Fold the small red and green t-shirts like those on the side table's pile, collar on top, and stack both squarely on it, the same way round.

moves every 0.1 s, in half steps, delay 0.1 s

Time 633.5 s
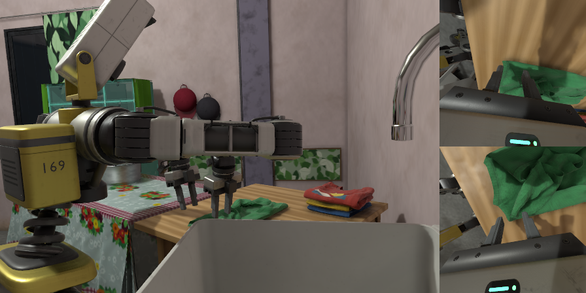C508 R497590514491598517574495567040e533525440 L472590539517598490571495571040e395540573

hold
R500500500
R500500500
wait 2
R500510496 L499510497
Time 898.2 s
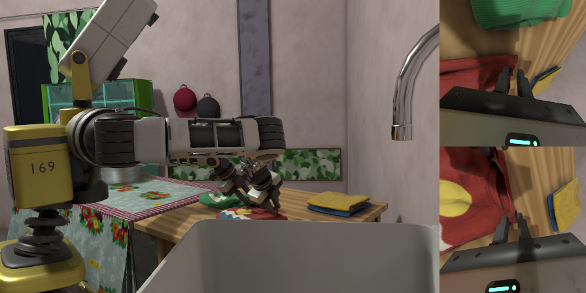C508 R543594535534580549568443546019e523524441 L525594561557581518568442546019e424546569

R515508511502500497500 L515510511502500497500
R513506510 L513506510
R512504507 L512504507
R509496508 L512494507
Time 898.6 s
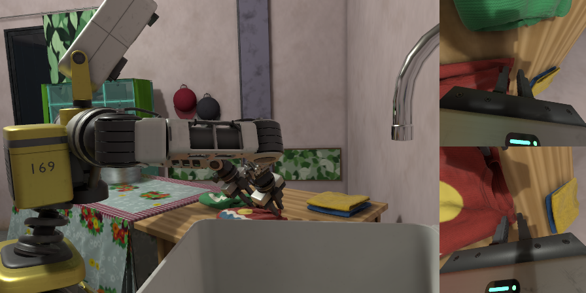C508 R545595538536579550567441546019e522526443 L528596563558579519567441545019e426547568

R509488508501500503503 L510486506499500502503
R508476507498500503500 L506474506498500503500
R507466504498500503500 L504466505498500503500
R504456505498500503500 L504458505498500503500
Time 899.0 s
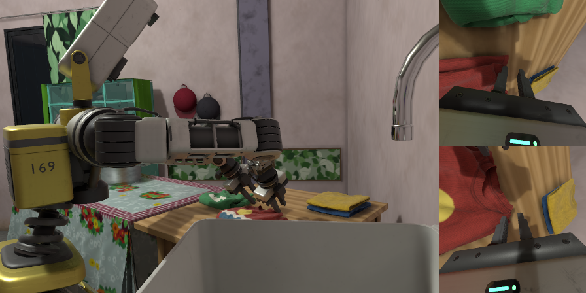C508 R547592539534580549568443546022e522525444 L530592564557580518567442546022e428545567

R503456502498500503500 L505458503498500503500
R502472501 L504472500
L501490498
hold
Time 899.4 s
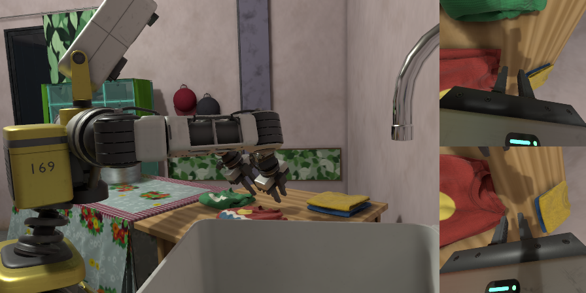C508 R548585539533581549569444547022e522521444 L531585564555582517569444546022e429542568

R500500500
R501498498 L499496502500500500504
R499482486496500502500 L496480502503504502500
R498466471494498503500 L493462500504508505504
